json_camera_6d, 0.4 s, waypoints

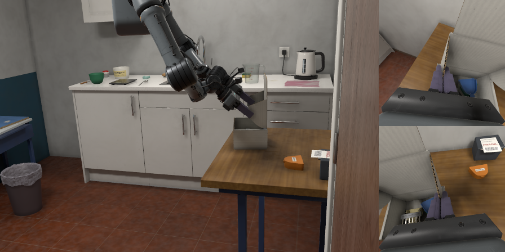R 260 -52 1622, 79 61 7, -13 29 -95, 6. L 295 -117 1806, 79 60 9, -10 28 -96, 6. Base. Camera 572, -5 -96 -28
{"right": {"position": [0.260, -0.052, 1.622], "rotation": [0.601, -0.738, -0.306, -0.132, 0.286, -0.949], "gripper": 0.006}, "left": {"position": [0.295, -0.117, 1.806], "rotation": [0.604, -0.748, -0.276, -0.096, 0.276, -0.956], "gripper": 0.006}, "base": [0.000, 0.000, 0.000]}

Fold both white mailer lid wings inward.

{"right": {"position": [0.254, -0.045, 1.627], "rotation": [0.512, -0.795, -0.323, -0.151, 0.288, -0.946], "gripper": 0.000}, "left": {"position": [0.288, -0.108, 1.807], "rotation": [0.514, -0.810, -0.281, -0.090, 0.275, -0.957], "gripper": 0.000}, "base": [0.000, 0.000, 0.000]}
